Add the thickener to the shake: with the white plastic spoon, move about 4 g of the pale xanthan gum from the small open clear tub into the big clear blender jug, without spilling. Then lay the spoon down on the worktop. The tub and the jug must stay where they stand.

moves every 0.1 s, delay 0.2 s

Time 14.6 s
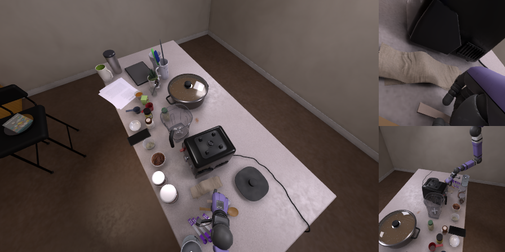C560 R531709256501600504522496597007t518529604i518567605m506537587r491531578l482532571e506641148

R499502499
R499503499
R499504499
hold
R500503499
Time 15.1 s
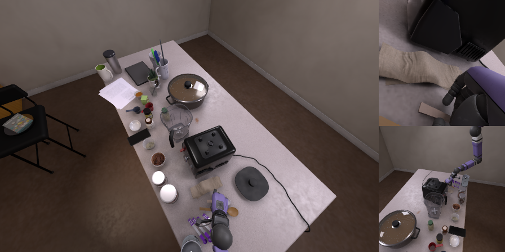C560 R531710256501600504522496598007t517529604i518567605m506537587r491531578l482532571e507641148

R500502500
R500502502t500500501
R500501504
R500502505
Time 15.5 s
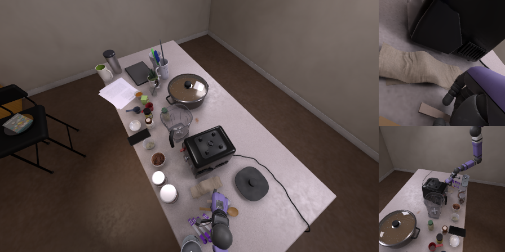C560 R531710256501600504522496598007t517529604i518567605m506537587r491531578l482532571e507642149

R500501504
R500501504
R500502503
R500502502
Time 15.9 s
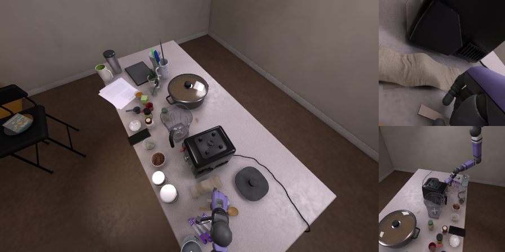C560 R531710258501600504522496597008t517529605i518567605m506537587r491531578l482532571e508642150

hold
hold
Rt501500500
hold
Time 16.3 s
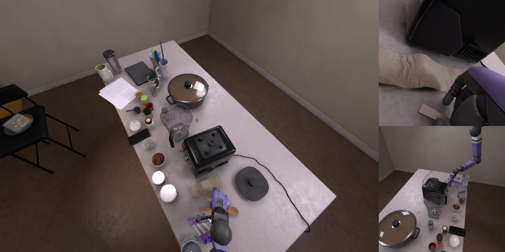C560 R531710258501600504522496598007t517529604i518567605m506537587r491531578l482532571e508643150

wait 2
R500501500t499500500
R500502500
R500503500
hold
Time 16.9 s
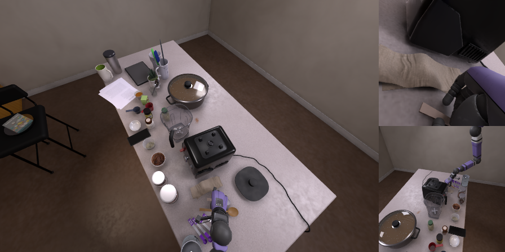C560 R531711258501600504522496597007t518529604i518567605m506537587r491531578l482532571e508642150

R500502500
R500503500
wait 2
R500502500t501505500i501495499
R500501500
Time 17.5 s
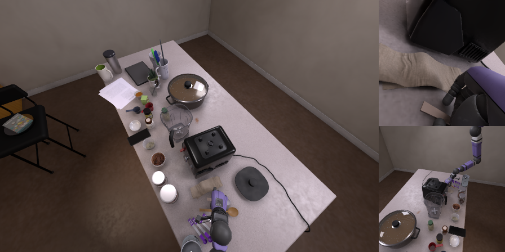C560 R531711258501600504522496597007t517529604i518566605m506537587r491531578l482532571e508642150

Rt500504500
Rt500502500i500496499
Rt500502500i501496499
Ri500496499
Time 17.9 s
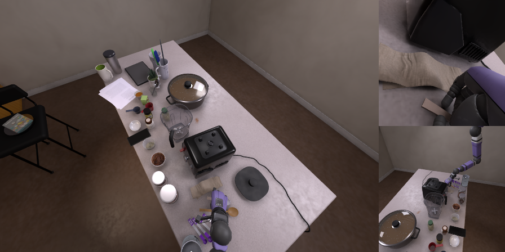C560 R531711258501600504522496597000t518533604i519561604m506537587r491531578l482532571e508642150

Rt500503501i501496500
Rt500502500i500500501
R500501500t500501499i500499499m500499499r500500498l501500499
Rt500503498i500497498m500498496r500499496l502499497
Rl502499496
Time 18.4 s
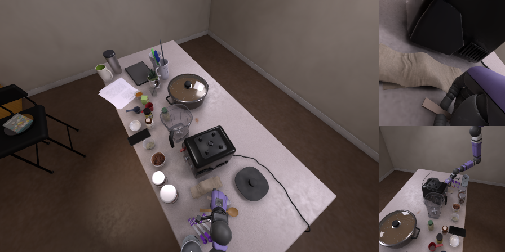C560 R531711258501600504522496597000t518535604i519558604m506536587r491531578l482532570e508642150

Rt501503499i501496498m500498496r500499496l502499496
Rm500498496r500499496l502499496
Rm500498496r500499496l501499496
Rt500502499m500499496r500499496l501500497
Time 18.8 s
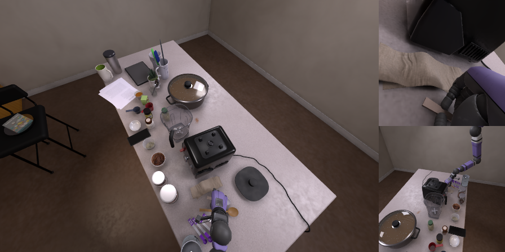C560 R531711258501600504522496597000t518536603i519557603m507534582r491530574l483530565e508642150

R500500500m500499496r500499496
R500499500m500499496r500499496l501501498
R500497500
R500495500m500500497r500500496l500501498
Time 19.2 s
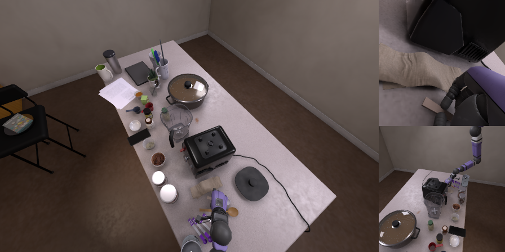C560 R531711258501600504522496597000t518537604i520557603m507532577r492529571l484530561e508642150

R500490500t500503498i501496498
R500484501
R501478502501500500500m500500498r500500497
R502472504502500499500
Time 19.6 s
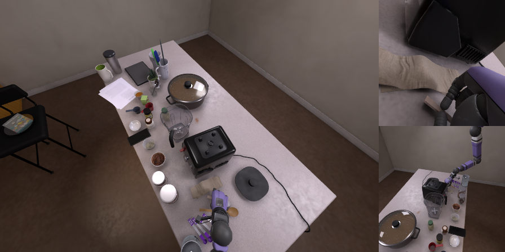C560 R531707258501600504522496597000t518538602i520557603m507532574r492529568l483531559e508642150

R504466507504501498500
R506462513507501498500
R508459518510501498500
R509457523512501497500
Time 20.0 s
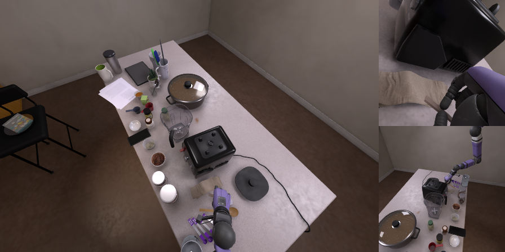C560 R533694262503599510523490597000t518539602i520557603m507532573r492529567l483531559e508642149

R507457525514501496500
R505456527515500496500
R502456526514499496500
R498455526514498496500t500501500i500495497r500501498
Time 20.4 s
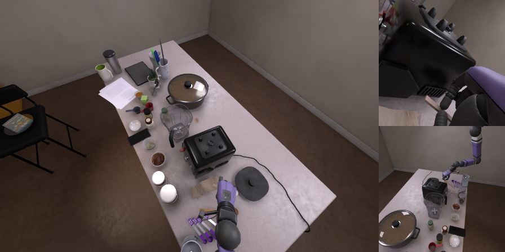C560 R536676272507596528522471593000t518539602i520557603m507532573r492529567l483531559e509643151

R493457526514496496500
R488458526514495497500
R482461527513494497500
R476464526512492498500
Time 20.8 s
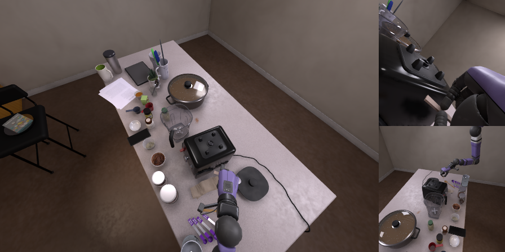C560 R533658283510588546516453587000t518539603i519557603m507532573r492530566l483531559e512645156

R471467526512491498500
R467471526511490499500
R462477525509490499500
R459482524507490499500
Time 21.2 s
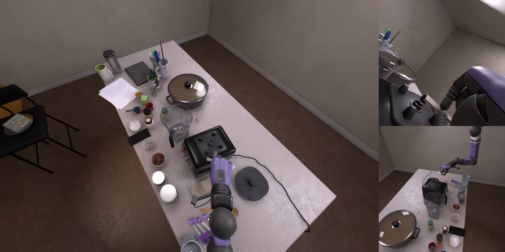C560 R524646293507580559506440580000t518538603i519557603m507532572r492530566l483531559e515646161

R456487522506489500500
R454491522505489500500
R452495520504489500500
R451499519503489501500
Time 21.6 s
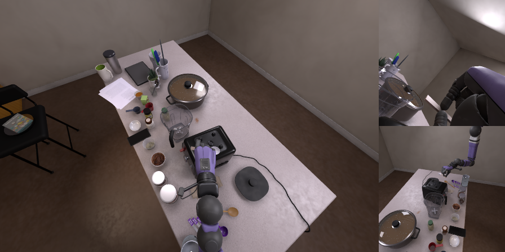C560 R504638304497573568493432573000t518538603i519557603m507532572r492530566l483531559e519649172

R451503517502489501500
R450506516501490500500
R450508515500490500500
R451511514499491500500
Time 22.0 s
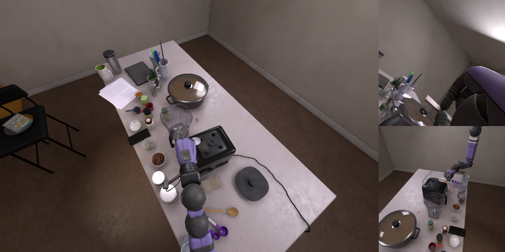C560 R484639311487571569483430569000t518538603i519557603m507532572r492530566l483531559e518649182

R451514512498492500500
R451516511498492500500t499501500i501494496
R452518510497492500500
R453521510497493500500
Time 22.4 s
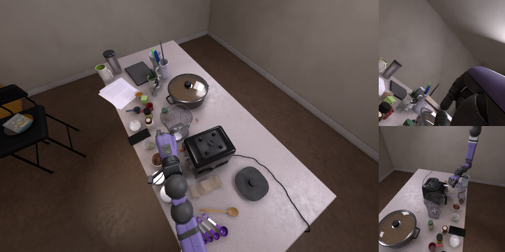C560 R463644316479573566475431568000t518538603i519557603m507532572r492530566l483531559e514649192

R454524509496494499500
R456527509495495499500
R458530509495495498500
R460533509494496498500
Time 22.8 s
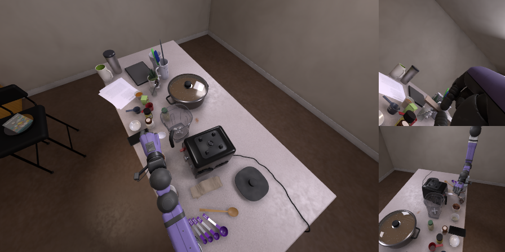C560 R445654320475576559468435569000t518538603i519556603m507532572r492530566l483531559e508648200

R464536509494498497500
R468539509493499496500
R473543509493500495500
R481546510492502495500
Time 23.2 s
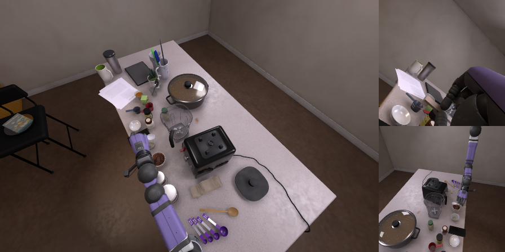C560 R431667323475581553464442572000t518538603i519556603m507532572r492530566l483531559e502645207

R488545510492503494500
R495541509493504494500
R499533508495504495500
R502523505496503497500
